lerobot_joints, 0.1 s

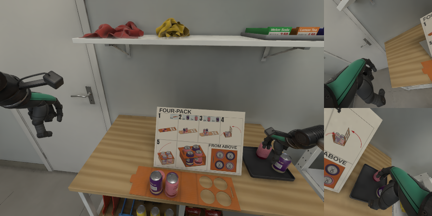R joints 0 62 5 92 46 -60 27, 472 -533 987, 0 0 -100, 92 -39 0, 69, tips 15 4 125, 24 89 125, 7 89 125, -10 41 66, -22 39 60. L joints 56 59 -33 119 57 -97 45, 471 260 1205, -1 0 -100, -100 -9 1, 37, tips 15 -11 112, 15 -82 113, 6 -43 74, -10 -41 66, -21 -39 59. Torso joints 384. Base. Camera 98 -11 1468, 86 -11 -50, -12 -99 0
{"right_j1.pos": -0.3, "right_j2.pos": 61.5, "right_j3.pos": 5.0, "right_j4.pos": 92.4, "right_j5.pos": 46.3, "right_j6.pos": -60.2, "right_j7.pos": 26.5, "right_grip.pos": 72, "right_thumb_x.pos": 15.4, "right_thumb_y.pos": 4.4, "right_thumb_z.pos": 124.5, "right_index_x.pos": 24.1, "right_index_y.pos": 88.8, "right_index_z.pos": 125.4, "right_middle_x.pos": 6.7, "right_middle_y.pos": 88.8, "right_middle_z.pos": 125.3, "right_ring_x.pos": -10.1, "right_ring_y.pos": 40.6, "right_ring_z.pos": 65.8, "right_little_x.pos": -21.6, "right_little_y.pos": 39.3, "right_little_z.pos": 59.6, "left_j1.pos": 56.3, "left_j2.pos": 59.4, "left_j3.pos": -33.4, "left_j4.pos": 119.1, "left_j5.pos": 57.1, "left_j6.pos": -96.7, "left_j7.pos": 45.3, "left_grip.pos": 39, "left_thumb_x.pos": 15.2, "left_thumb_y.pos": -10.8, "left_thumb_z.pos": 112.4, "left_index_x.pos": 14.8, "left_index_y.pos": -82.3, "left_index_z.pos": 113.3, "left_middle_x.pos": 6.1, "left_middle_y.pos": -43.4, "left_middle_z.pos": 73.9, "left_ring_x.pos": -9.6, "left_ring_y.pos": -40.5, "left_ring_z.pos": 65.8, "left_little_x.pos": -21.1, "left_little_y.pos": -39.2, "left_little_z.pos": 59.2, "t1.pos": 383.8, "forward.pos": 0.0, "left.pos": 0.0, "turn_left.pos": 0.0}

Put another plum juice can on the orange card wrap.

{"right_j1.pos": 4.8, "right_j2.pos": 62.0, "right_j3.pos": 3.5, "right_j4.pos": 81.8, "right_j5.pos": 49.5, "right_j6.pos": -57.4, "right_j7.pos": 19.3, "right_grip.pos": 72, "right_thumb_x.pos": 15.4, "right_thumb_y.pos": 4.2, "right_thumb_z.pos": 124.5, "right_index_x.pos": 24.1, "right_index_y.pos": 89.0, "right_index_z.pos": 125.4, "right_middle_x.pos": 6.6, "right_middle_y.pos": 88.9, "right_middle_z.pos": 125.3, "right_ring_x.pos": -10.1, "right_ring_y.pos": 40.6, "right_ring_z.pos": 66.0, "right_little_x.pos": -21.5, "right_little_y.pos": 39.5, "right_little_z.pos": 58.9, "left_j1.pos": 56.4, "left_j2.pos": 59.4, "left_j3.pos": -33.4, "left_j4.pos": 119.1, "left_j5.pos": 57.1, "left_j6.pos": -96.7, "left_j7.pos": 45.3, "left_grip.pos": 39, "left_thumb_x.pos": 14.6, "left_thumb_y.pos": -11.2, "left_thumb_z.pos": 111.9, "left_index_x.pos": 14.6, "left_index_y.pos": -82.6, "left_index_z.pos": 113.0, "left_middle_x.pos": 6.2, "left_middle_y.pos": -43.5, "left_middle_z.pos": 73.7, "left_ring_x.pos": -9.6, "left_ring_y.pos": -40.6, "left_ring_z.pos": 65.8, "left_little_x.pos": -20.9, "left_little_y.pos": -39.1, "left_little_z.pos": 59.3, "t1.pos": 383.8, "forward.pos": 0.0, "left.pos": 0.0, "turn_left.pos": 0.0}
